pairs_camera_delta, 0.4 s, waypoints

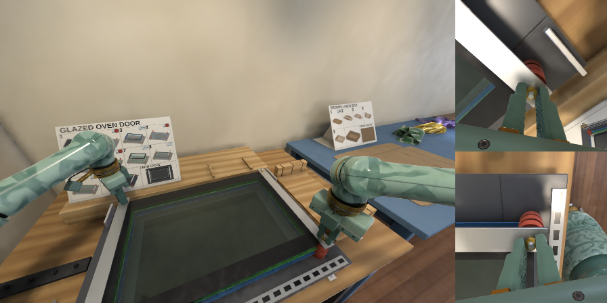R 264 229 410, 1 87 50, 54 42 -73, 13. L -363 165 522, 1 86 51, -80 -30 52, 13. Base. Head 0 30. Camera 535, 0 -87 -50

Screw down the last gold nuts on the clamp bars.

R: position x=-1 y=-1 z=+0 rotation rx=+0.5 ry=+7.4 rz=+4.3 grip=+8 | L: position x=-1 y=+1 z=-1 rotation rx=-0.7 ry=+7.9 rz=+4.9 grip=+8 | base forward=+0 left=+0 turn_left=+0.0
